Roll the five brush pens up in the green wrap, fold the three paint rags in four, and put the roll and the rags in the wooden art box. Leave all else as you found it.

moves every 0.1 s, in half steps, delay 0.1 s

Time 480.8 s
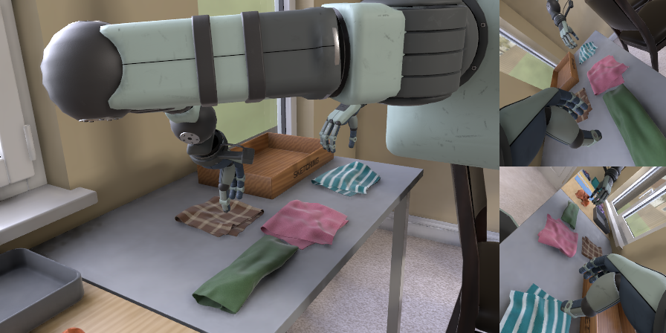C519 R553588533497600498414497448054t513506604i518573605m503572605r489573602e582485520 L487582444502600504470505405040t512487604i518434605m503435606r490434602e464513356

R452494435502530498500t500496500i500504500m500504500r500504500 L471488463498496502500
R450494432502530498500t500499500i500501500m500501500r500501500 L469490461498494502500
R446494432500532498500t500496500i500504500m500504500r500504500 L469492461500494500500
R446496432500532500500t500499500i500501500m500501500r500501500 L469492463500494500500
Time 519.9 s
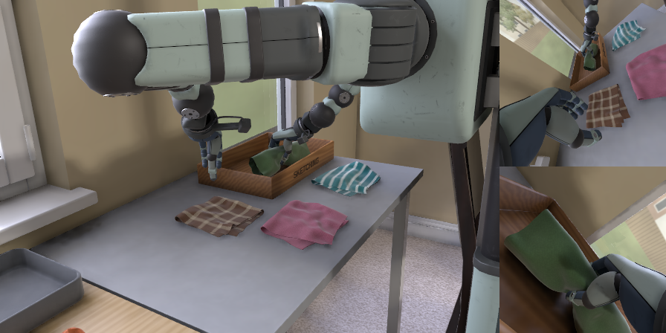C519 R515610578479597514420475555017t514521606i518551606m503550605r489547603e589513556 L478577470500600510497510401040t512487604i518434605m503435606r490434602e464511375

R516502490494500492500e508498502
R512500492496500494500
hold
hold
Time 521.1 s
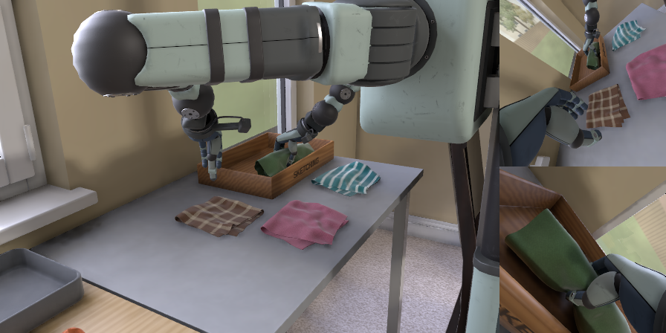C519 R519611576485598510419482556017t514521606i518551606m503550605r489547603e591512557 L478577470500600510497510401040t512487604i518434605m503435606r490434602e464511375

hold
hold
hold
hold
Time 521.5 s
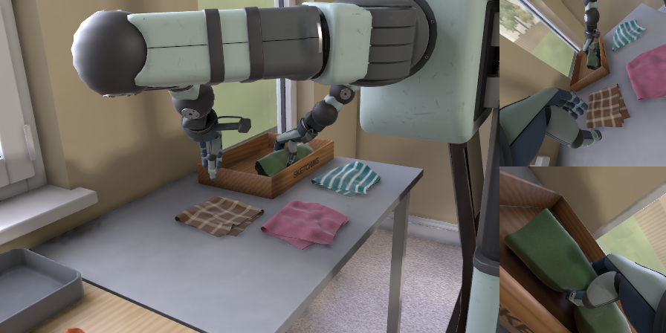C519 R519611576485598510419482556017t514521606i518551606m503550605r489547603e591512557 L478577470500600510497510401040t512487604i518434605m503435606r490434602e464511375

hold
hold
hold
hold
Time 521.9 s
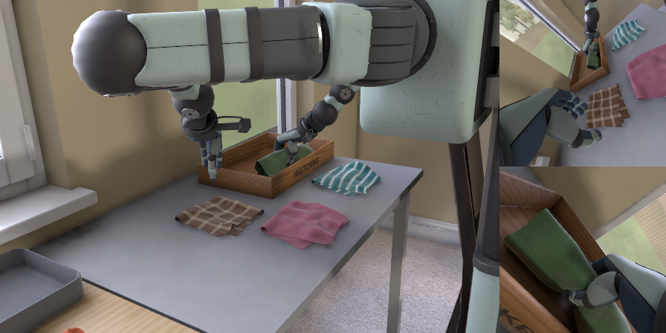C519 R519611576485598510419482556017t514521606i518551606m503550605r489547603e591512557 L478577470500600510497510401040t512487604i518434605m503435606r490434602e464511375

R502498498498500498500
R504500496498500496500
R506500496496500494500
R508500494494500492500
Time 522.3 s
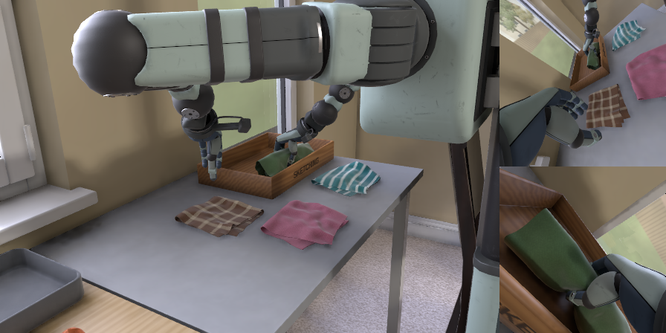C519 R519611576487599509419484556017t514521606i518551606m503550605r489547603e591512557 L478577470500600510497510401040t512487604i518434605m503435606r490434602e464511375

R508500494494500490500
R508502494494500490500
R506502496494500490500
R506502496494500490500
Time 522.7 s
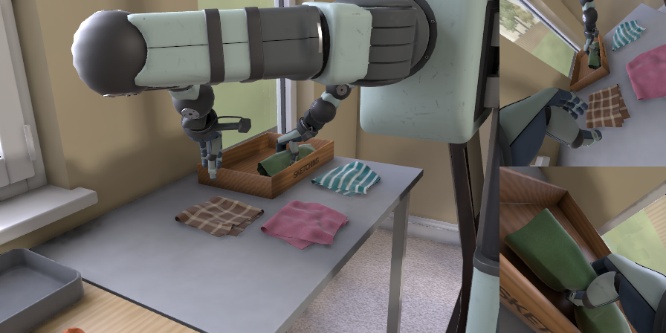C519 R521612575494600505418492556017t514521606i518551606m503550605r489547603e590510556 L478577470500600510497510401040t512487604i518434605m503435606r490434602e464511375

R508502494494500492500
R508502494494502492500
R508502496494500490500
R506500496494500490500
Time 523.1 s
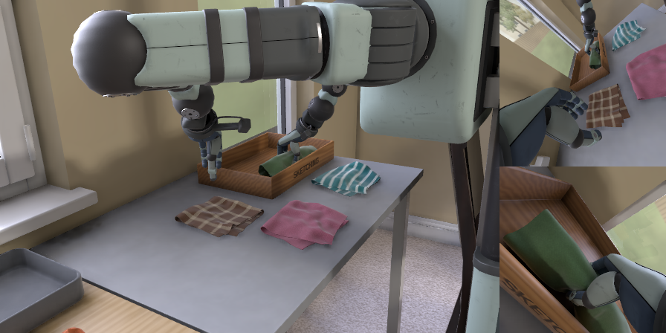C519 R523613574500600500418500557017t514521606i518551606m503550605r489547603e588509556 L478577470500600510497510401040t512487604i518434605m503435606r490434602e464511375

R504500496494500492500
R502500496496500496500
hold
R502498498500500498500
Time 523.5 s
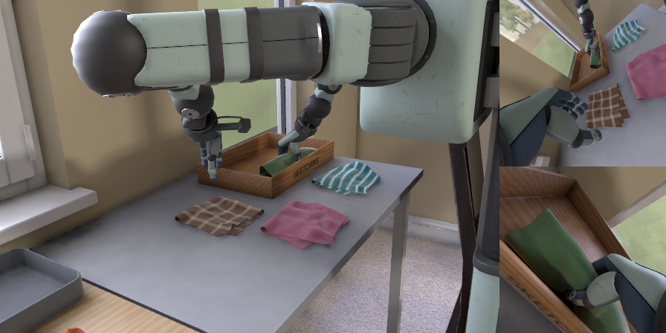C519 R524614573506600496418507557017t514521606i518551606m503550605r489547603e586508556 L478577470500600510497510401040t512487604i518434605m503435606r490434602e464511375

hold
hold
hold
hold
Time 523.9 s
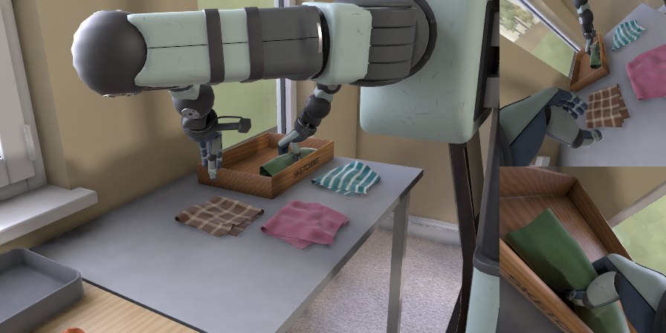C519 R524614573507600495418508557017t514521606i518551606m503550605r489547603e586508556 L478577470500600510497510401040t512487604i518434605m503435606r490434602e464511375

R500498500t500514497i500493498
R498498500500500502500t499510498i500497499m500500499r501501499
R496498500t499506498i500501499m500502500r501505499
R498498502t499505499r501505499
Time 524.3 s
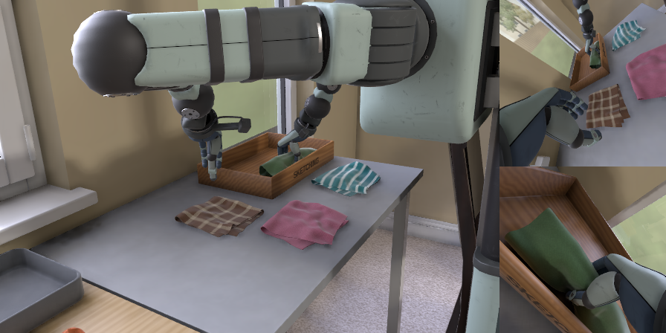C519 R524614573506600495418508557017t514521606i518551606m503550605r489548603e585508556 L478577470500600510497510401040t512487604i518434605m503435606r490434602e464511375

R496496502t499502499i500504500m500505501r501508499
Rt499503499i500501500m500503500r500505500
R498498500502500502500t499499499i500505500m500506500r500506500
R498498502t500501499i500501499m500501500r499500500
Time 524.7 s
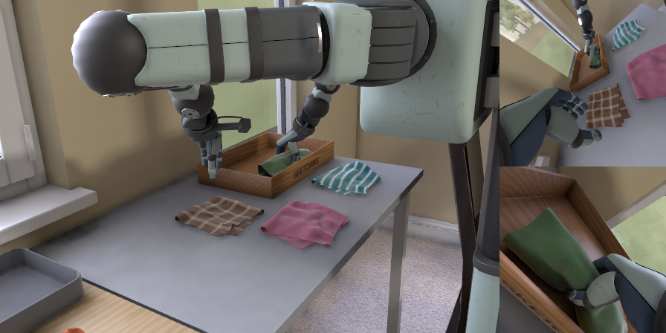C519 R523614574506600495418508557020t513523605i518556606m503555606r490556602e585508556 L478577470500600510497510401040t512487604i518434605m503435606r490434602e464511375

R498498502t500497499i499504499m500503500r500503500
R496498502i500502500m500501500r500501500
R496498502t500494500i500505500m500504500r500504500
Ri500502500m500502500r500502500
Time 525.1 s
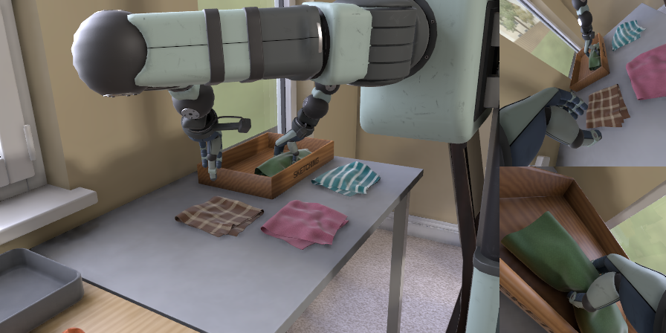C519 R522614574505600496418507557025t512521604i517559605m503558605r489559602e584509556 L478577470500600510497510401040t512487604i518434605m503435606r490434602e464511375

R498498500t500493500i500504500m500505500r500505500
R498498502t500498500i500501500m500502500r500502500
R498498502t500496501i500504501m500505500r500505500
R496498500502500502500t500499501i500502501m500502500r500502500
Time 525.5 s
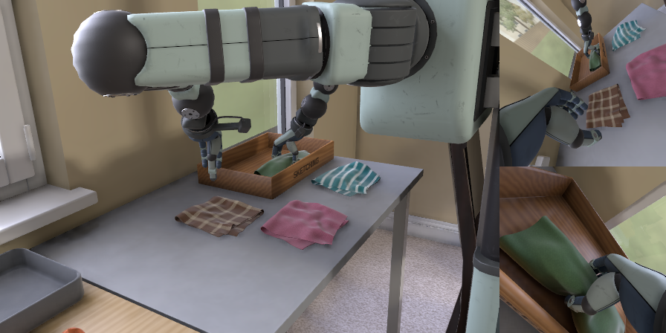C519 R521614575505600496418507557036t512515604i518563605m503563605r489563602e584509556 L478577470500600510497510401040t512487604i518434605m503435606r490434602e464511375

R496498500t500496500i500505500m500505500r500505500
R498498500t501500500i500500499m500501500r500501500
R498496502t500497500i500503500m500504500r500504500
R496496502t500499500i500501500m500501500r500501500
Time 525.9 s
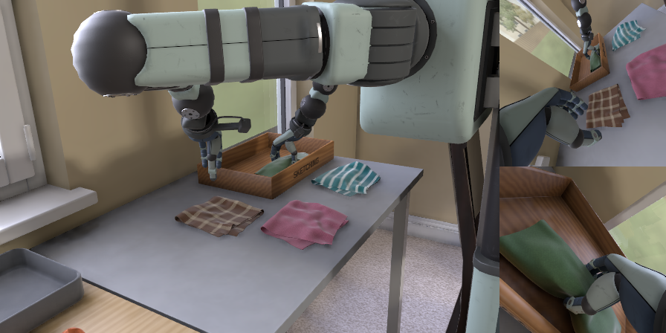C519 R520614576505600497418506557042t513512605i518567605m503567606r489567602e583509556 L478577470500600510497510401040t512487604i518434605m503435606r490434602e464511375

R496498502t500496500i500504500m500505500r500505500
R498498502t500499500i500501500m500501500r500501500
R498498500500500502500t500496500i500504500m500504500r500504500
R496498500t500499500i500501500m500501500r500501500
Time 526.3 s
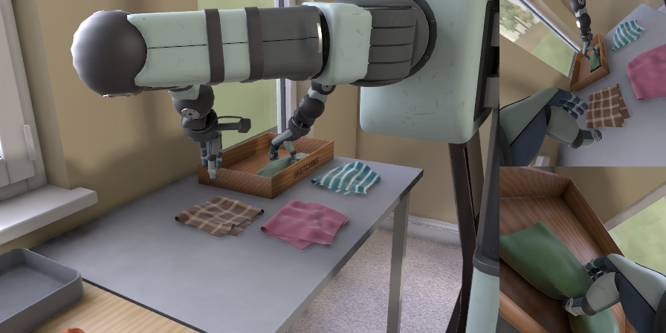C519 R519613576505600497418506557048t512509605i518570605m503570606r489570602e582509555 L478577470500600510497510401040t512487604i518434605m503435606r490434602e464511375

R498498502t500496500i500504500m500504500r500504500
R496498502t500498500i500502500m500502500r500502500
R496498502502500500500t500495500i500505500m500505500r500505500
Rt500498500i500502500m500502500r500502500
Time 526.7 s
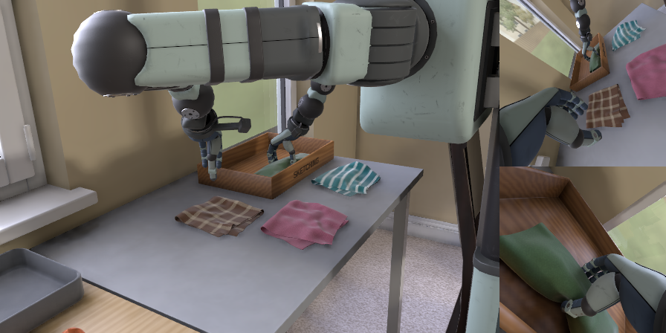C519 R518613577504600497418505557055t512506605i518573606m503573606r489573602e582509555 L478577470500600510497510401040t512487604i518434605m503435606r490434602e464511375

R498498500t500496500i500504500m500505500r500505500
R498498502500500502500t500494500i500507500m500507500r500507500
R498498500t500490500i500507500m500510500r500509500
Rt500490499i500510499m500510500r500510500
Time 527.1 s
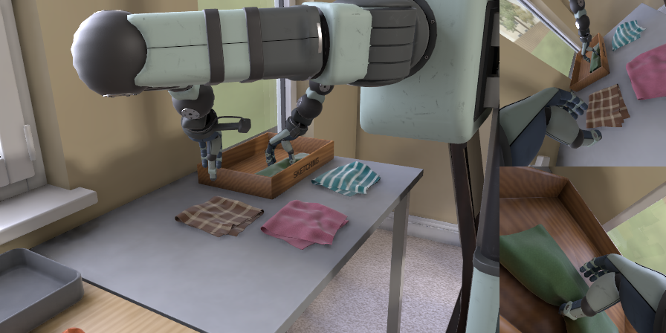C519 R517613578503600497418504557065t512501605i518578606m503578606r489579602e581510555 L478577470500600510497510401040t512487604i518434605m503435606r490434602e464511375

hold
hold
hold
hold
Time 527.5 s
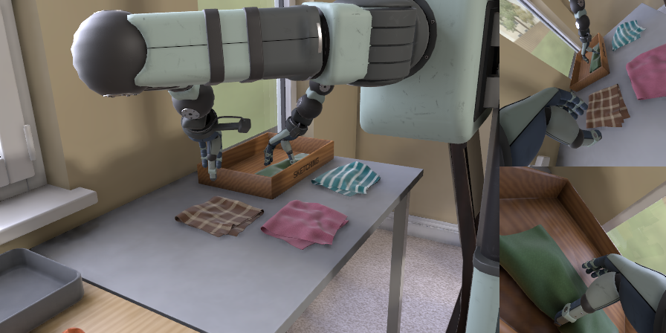C519 R517613578503600497418504557081t512491604i518588605m503588606r489589603e581510555 L478577470500600510497510401040t512487604i518434605m503435606r490434602e464511375

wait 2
R502494498
R502488498
R502480498
R502474498
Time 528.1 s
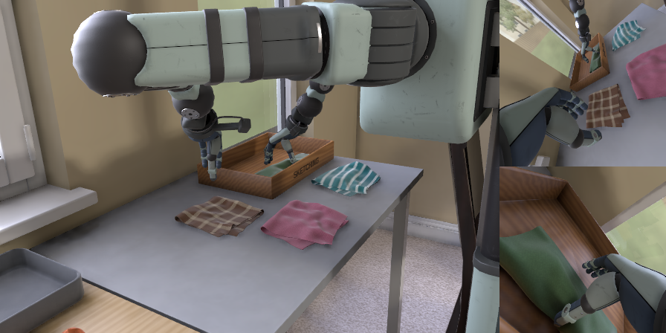C519 R517612577503600497418504557081t512491604i518588605m503588606r489589603e582509555 L478577470500600510497510401040t512487604i518434605m503435606r490434602e464511375

R504470498502500500500
R504464498502500502500t500502501i500498501m500499500r500499500
R510452496502496502500t500504501i500499500m500500499r500498500e532474501
R516440494502492502500t500509502i500497501m500499500r500495500e544470501
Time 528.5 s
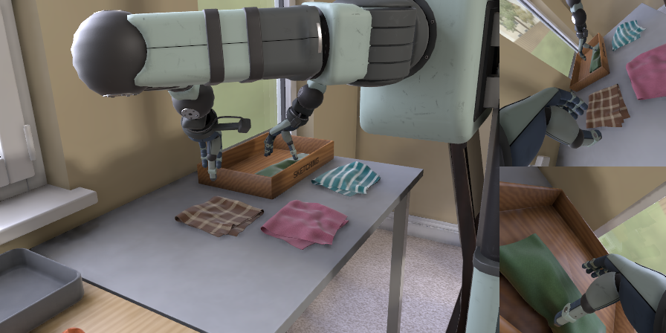C519 R518605577502600499418503556081t512492604i518587605m503588606r489588603e584505555 L478577470500600510497510401040t512487604i518434605m503435606r490434602e464511375

R520436491500488504500t500502500m500498499r500499500e552468498
R526442489500486504500t500502500i500495500m500495500r500496500e556474496
R530464489502482502500i500496500m500495500e552488496
R534486489502480500500i500497499m500495500r500496500e548498497
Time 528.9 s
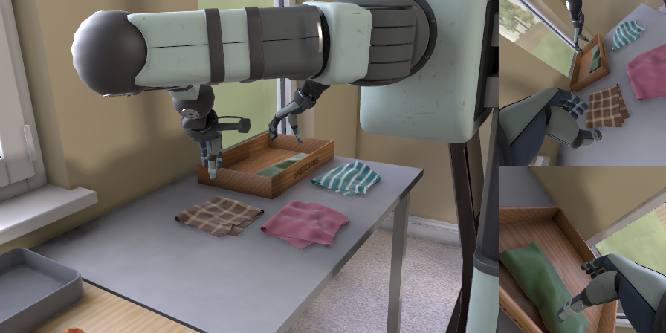C519 R522592576499600500412499548075t512496605i518582606m503584605r489584603e596498555 L479577470500600510497510401040t512487604i518434605m503435606r490434602e464511375

R538494489500476500500i500499500r500497500e546506497
R542496489500472500500i500497500m500496500r500497500
R548496487500468500500t500501499
R550496484500466500500t500501499i500496500m500497500r500497500
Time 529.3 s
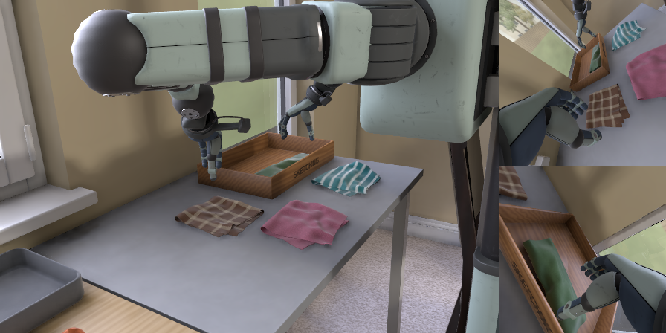C519 R531591574499600501405499530069t512497605i518579605m503579605r489580602e608499555 L478577471500600510497510401040t512487604i518434605m503435606r490434602e464511375

R552496484500464500500t500503499i500498500m500498500
R552498484500464500500t500505500i500497500m500497500r500496500
R552498484498464500500t500502500i500499500m500499500
R550498484498462500500t500506501i500496500m500497500r500497500
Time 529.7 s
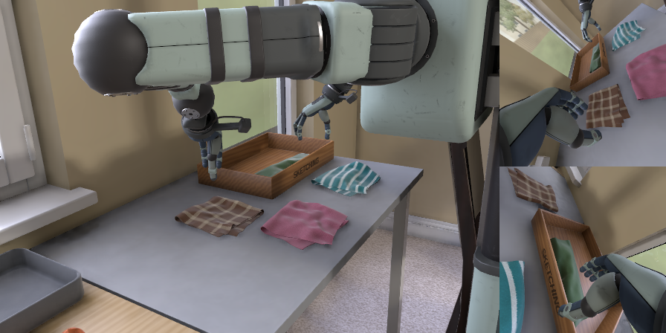C519 R542591571498600500400498503063t512501604i518576605m503576605r489577602e620502552 L478577470500600510497510401040t512487604i518434605m503435606r490434602e464511375

R548498485500464500500t500503500i500498500m500497500e534522487
R546498485500466500500t500504500m500499500r500498500e526524487
R542502485500466500500t500507500i500497500m500498500e520516493
R540504485500468500500t500501500i500498500m500498500r500498500
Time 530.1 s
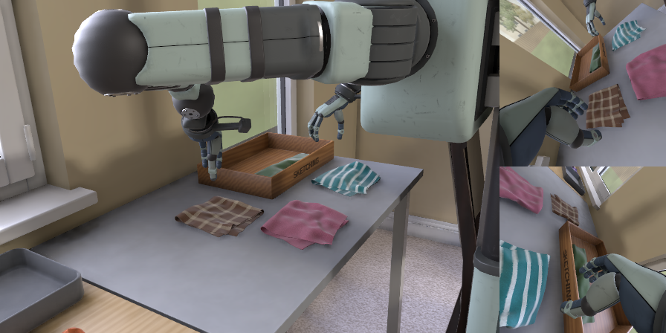C519 R552591568497600499403497476056t512505605i518574605m503574605r489574602e629508549 L479577470500600510497510401040t512487604i518434605m503435606r490434602e464511375

R541510483500466500500t500501500i500499500m500499500
R541516483500464500500t500505500i500497500m500497500r500498500
R541522483500464500500t500499500i500499500m500500501
R540524485500464500500t500504500i500497500m500498500r500498500
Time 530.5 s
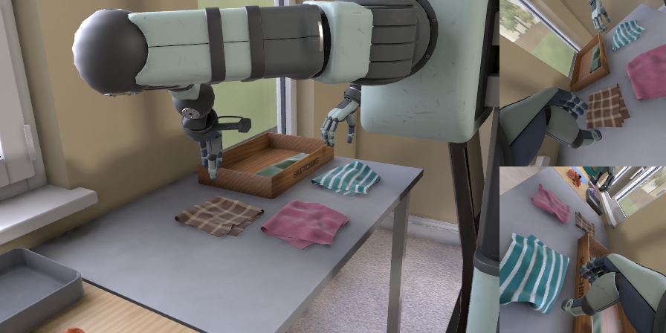C519 R560594566497600498413497452049t512509605i518571605m503572605r489572602e629508549 L478577471500600510497510401040t512487604i518434605m503435606r490434602e464511375

R538526485500466500500t500499500i500499500
R534526485500470500500
R530524487500472500500m500498500r500499500
R524522489500476500500t500501500i500499500r500498500
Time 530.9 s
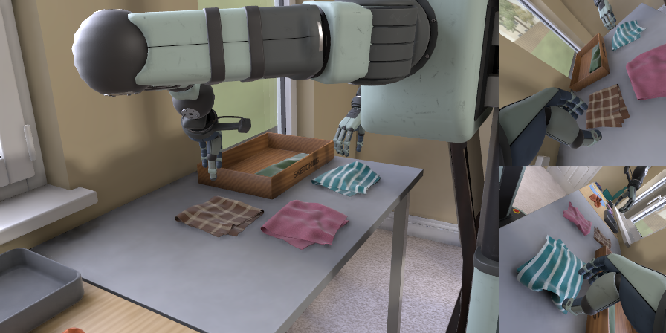C519 R568600563497600497427496432048t512509605i518569605m503571605r489571602e623504551 L478577471500600510497510401040t512487604i518434605m503435606r490434602e464511375

R518518491500482500500t500502500i500498500m500499500
R514512492500488500500t501507499i500496500m500499500
Rt500500499i501500500
Rt500498500i500501500
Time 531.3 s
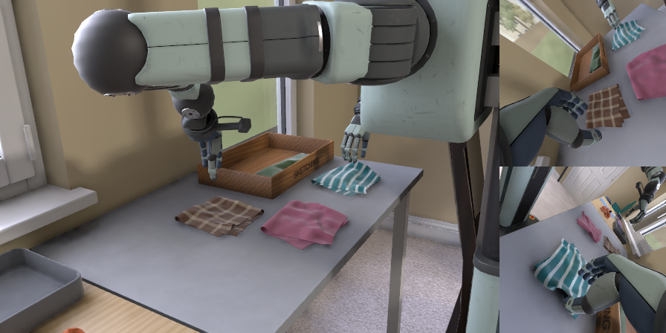C519 R571604562497600497436496423042t513513604i518567605m503569605r489569602e618503553 L478577471500600510497510401040t512487604i518434605m503435606r490434602e464511375

hold
hold
R504502500t500501500m500499500
R506506502i500499500r500499500
R506510502500498500500t500505500i500497500
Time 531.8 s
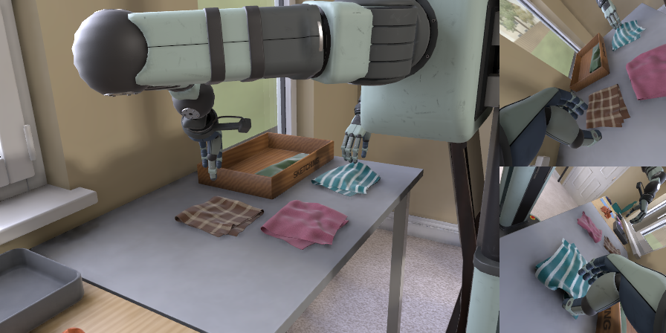C519 R571605562497600497436496423046t513510605i518568605m503569605r489569602e618504553 L478577470500600510497510401040t512487604i518434605m503435606r490434602e464511375

R506512502t500501500i500499500m500499500r500499500
R508514502500498500500t500504500i500498500m500498500
R508516502t500499500i500499500r500499500
R506516502500498500500
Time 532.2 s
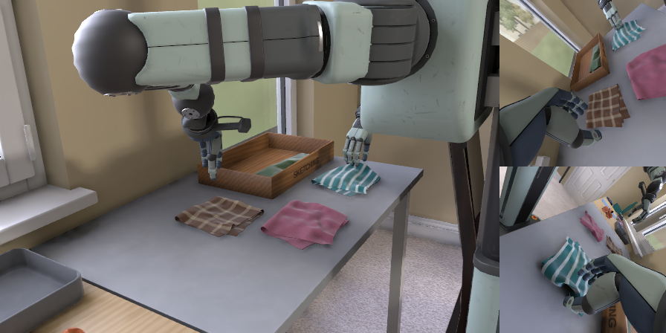C519 R573608563497600496437496422042t513513605i518567605m503567605r489568602e616505554 L478577471500600510497510401040t512487604i518434605m503435606r490434602e464511375

R504514500t500499500
R504514498
R502512498
R500512498
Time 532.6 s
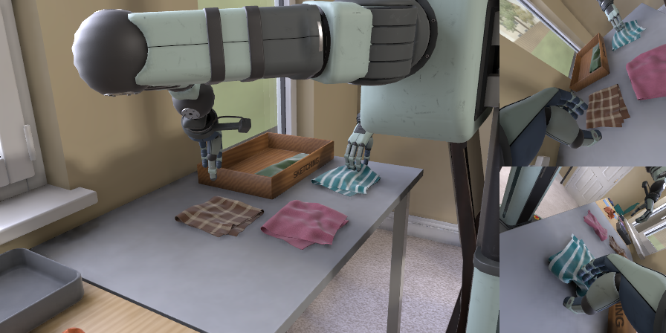C519 R574612563497600496438495422041t513512605i517566605m503566605r489567603e614508554 L478577471500600510497510401040t512487604i518434605m503435606r490434602e464511375

R500512498
R502512498
R500508498i500501500
hold
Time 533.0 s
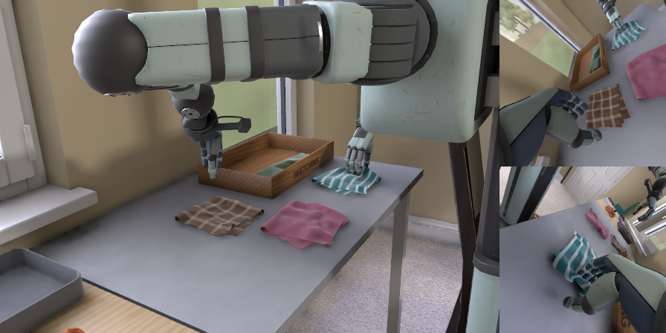C519 R574615563497600496438495422041t513512605i517566605m503566605r489567603e613510555 L478577471500600510497510401040t512487604i518434605m503435606r490434602e464511375

hold
hold
R502500498
R502502498
R500502498
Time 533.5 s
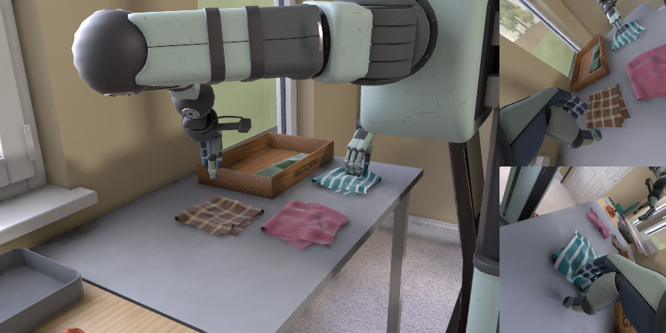C519 R574616563497600496438495422041t513512605i518566605m503566605r489567603e612510555 L478577470500600510497510401040t512487604i518434605m503435606r490434602e464511375

R500502498
R502502498r500499499
R502502498
hold
R502504498
hold
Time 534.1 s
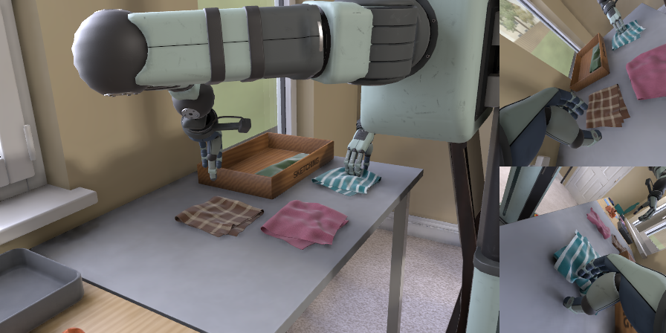C519 R573616563497600496438495422041t513512605i517566605m503566605r489567602e612511555 L478577470500600510497510401040t512487604i518434605m503435606r490434602e464511375

Ri501501500
Rr500500501
hold
Rm500501500
Rt500501500i500500501m500500501r500499500
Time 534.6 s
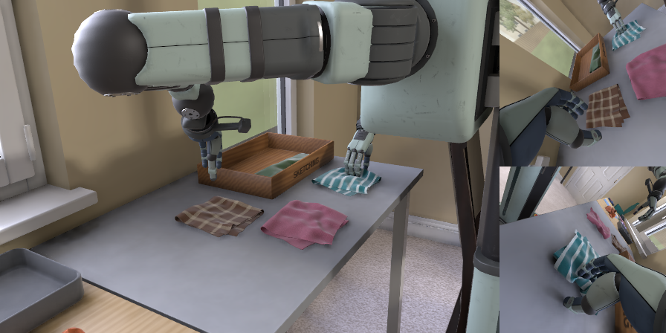C519 R573616563497600496438495422041t513513605i518566605m503566605r489567602e612511555 L478577470500600510497510401040t512487604i518434605m503435606r490434602e464511375

R502502498t500503500i500499500m500499500r500496500
Rt500501500i499500500m500499500
R500504496i500499500
Rt500506499i500496500m500498500r500495500
Rt500502500i500499500r500498500
R500504498m500499500r500498500
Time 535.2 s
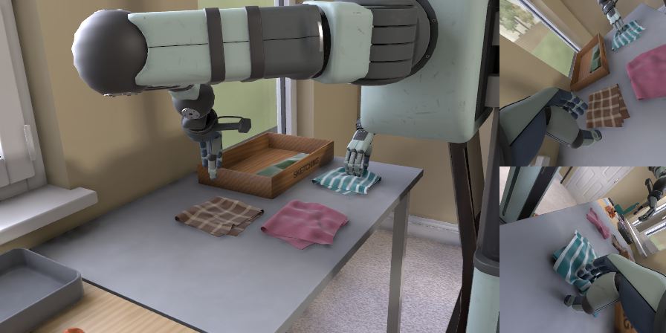C519 R573616563497600496438495422035t513516604i518563605m503564605r490562603e612511555 L478577470500600510497510401040t512487604i518434605m503435606r490434602e464511375

Rt500507499i500495500m500498500r500496500
R502502496t500501500i500499500r500497500
Rt500503500i500496500m500495500
R502504498500500500500t500501500i500499500m500499500r500497500
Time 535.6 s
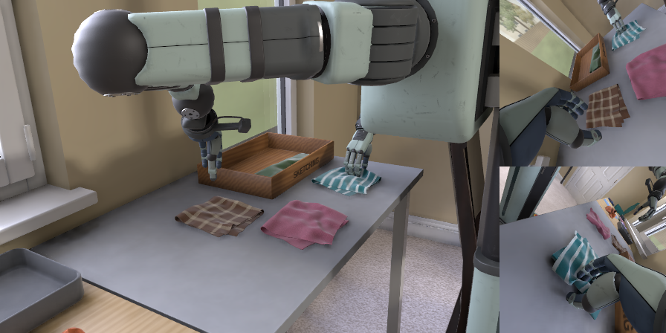C519 R573616562497600496438495422029t513520604i518561605m503562605r490560603e612511555 L478577470500600510497510401040t512487604i518434605m503435606r490434602e464511375

R500504498t500499500i500501500r500499500
R500502498t500502500i500499500m500498500r500497500
Rt500503500i500497500m500496500r500497499
R502502496500500500500i500497501r500496499
R500502496t500503500i500497501m500496500r500496500
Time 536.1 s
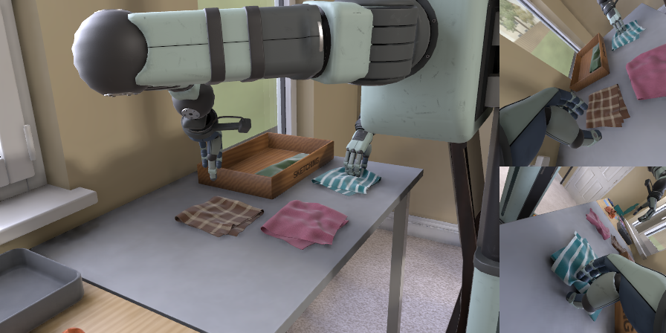C519 R572616562497600495438494422025t513521604i518559604m503558605r490558602e611511555 L478577470500600510497510401040t512487604i518434605m503435606r490434602e464511375

R500502496500502502500t500503500i500497500m500496500r500497500
Rt500503500i500496500m500496500r500497500
R502504498498500500500t500503500i500496500m500496500r500497500
Rt500503500m500497500r500497500
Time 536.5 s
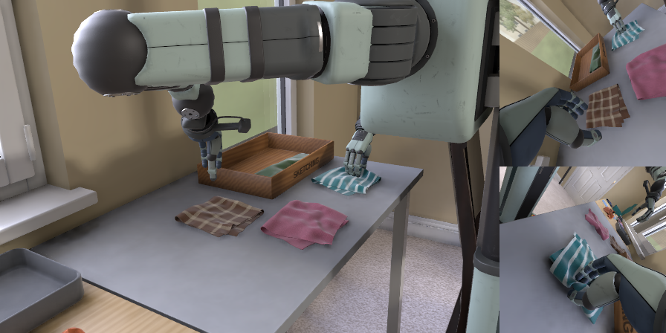C519 R572616562495600495438493422017t513525604i518555605m503554605r490554602e612511555 L478577470500600510497510401040t512487604i518434605m503435606r490434602e464511375

R502504498500500500500t500503500i500496500m500497500r500497500
R502504498t500503500i500496500m500497500r500497500
R502502498500500502500t499500500i500499500m499500500r500497500
R502504498498500502500t500507498i500496499m500498499r500496500
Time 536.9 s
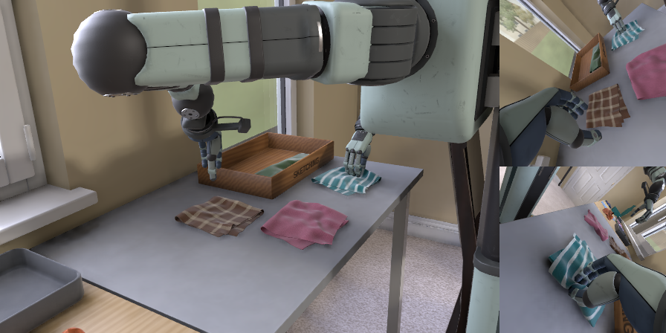C519 R571616561495600493438491422010t513528604i518552605m503550605r490550602e612511555 L478577470500600510497510401040t512487604i518434605m503435606r490434602e464511375

R502504498t501516494i500491497m500495498r500496500
R502502498t503522490i499488495m501493497
R502504496500500500500t502518492
R502504496498500502500
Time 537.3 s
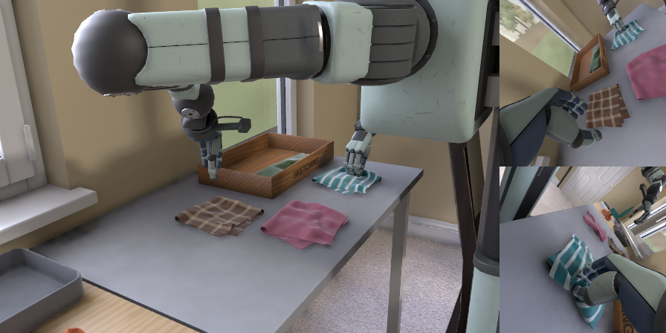C519 R571616561494599492438490422000t513535602i517548604m504548604r490547603e612512555 L478577470500600510497510401040t512487604i518434605m503435606r490434602e464511375

hold
Rr500499500
Ri500490496m500494498
hold
Rr500498499
Ri500489496
hold
R500498498t502516493r500499500
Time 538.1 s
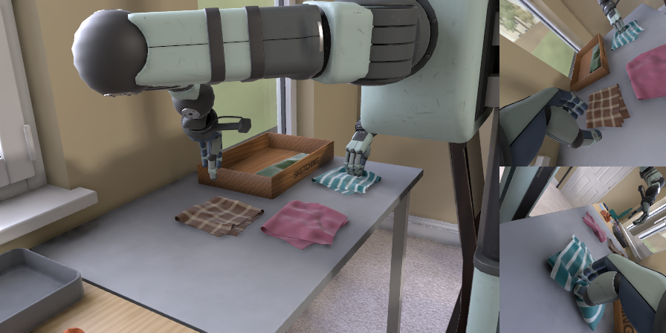C519 R571616561493599491438488422000t513535602i516549604m504548604r489545602e612512555 L478577470500600510497510401040t512487604i518434605m503435606r490434602e464511375

R500496498
R500494496
R500484496r500499500
R498476494
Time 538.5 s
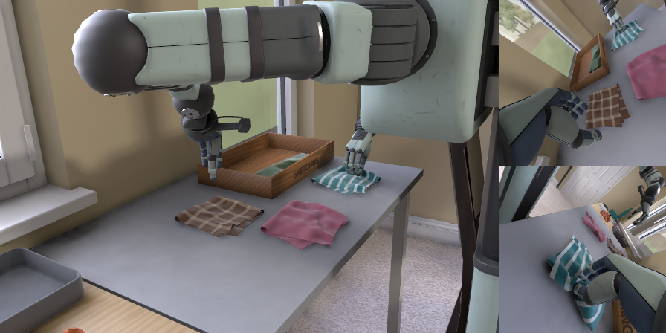C519 R571615560493599491438488422000t513536602i516549604m504548605r489545602e613511555 L478577471500600510497510401040t512487604i518434605m503435606r490434602e464511375

R496470492i501488496
R496466492500502500500
R496466494m500494498
R496466494t502517492m500493497r500499500
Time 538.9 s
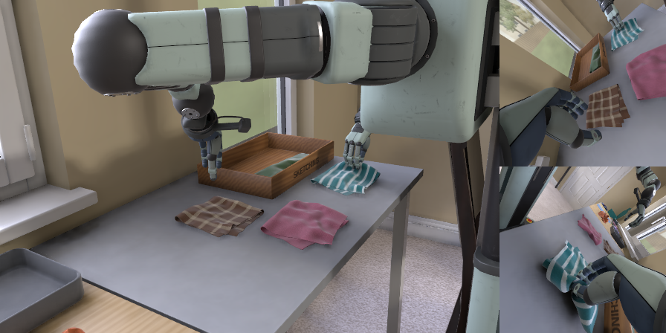C519 R570609559493599491438488423000t514535602i518548605m504547605r489544602e615508554 L478577470500600510497510401040t512487604i518434605m503435606r490434602e464511375

R496468494
R498472492
R498478492i498488495
R498484496
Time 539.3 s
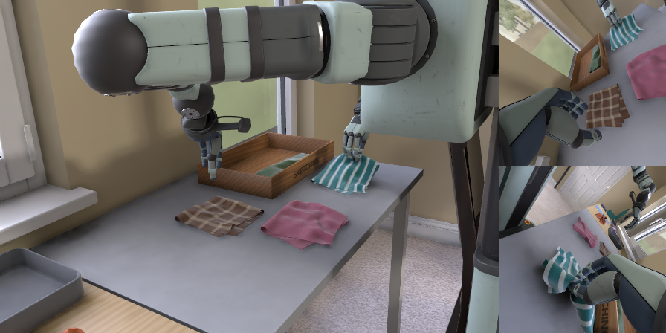C519 R569603558493599491438488423000t514535602i518548605m503547605r489543602e618504553 L478577471500600510497510401040t512487604i518434605m503435606r490434602e464511375

R500490498
hold
hold
hold
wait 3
